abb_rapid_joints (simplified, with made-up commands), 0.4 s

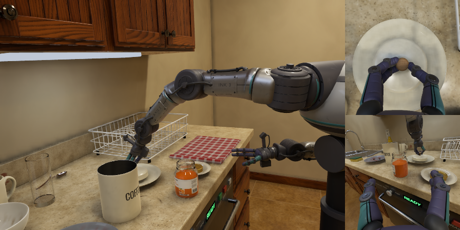R joints 24 10 104 99 27 8 -92, 219 182 95, 21 97 -7, 98 -22 0, 83, tips 0 -50 96, 8 49 97, -8 49 97. L joints 101 36 -10 53 9 -18 84, 412 494 53, 37 30 -88, 62 -79 0, 11, tips 0 13 95, 8 -11 96, -8 -9 96. Torso joints 458. Camera -458 601 408, 94 -29 -21, -30 -95 -6
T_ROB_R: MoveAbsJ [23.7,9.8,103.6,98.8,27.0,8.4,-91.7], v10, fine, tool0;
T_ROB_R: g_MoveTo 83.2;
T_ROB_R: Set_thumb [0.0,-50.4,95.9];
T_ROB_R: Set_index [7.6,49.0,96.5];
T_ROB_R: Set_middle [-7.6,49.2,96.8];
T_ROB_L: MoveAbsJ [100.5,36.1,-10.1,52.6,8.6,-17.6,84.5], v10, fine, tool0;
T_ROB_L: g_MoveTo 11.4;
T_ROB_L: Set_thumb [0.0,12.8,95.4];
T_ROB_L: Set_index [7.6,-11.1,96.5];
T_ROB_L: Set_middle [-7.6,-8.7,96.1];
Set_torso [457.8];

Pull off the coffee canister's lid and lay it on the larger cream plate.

T_ROB_R: Set_thumb [0.0,-50.5,95.8];
T_ROB_R: Set_index [7.6,49.5,96.6];
T_ROB_R: Set_middle [-7.6,49.1,96.9];
T_ROB_L: MoveAbsJ [99.4,36.2,-9.4,51.6,8.7,-17.6,84.4], v20, fine, tool0;
T_ROB_L: g_MoveTo 0.3;
T_ROB_L: Set_thumb [0.0,-3.8,86.9];
T_ROB_L: Set_index [7.6,4.4,89.1];
T_ROB_L: Set_middle [-7.6,3.4,90.9];
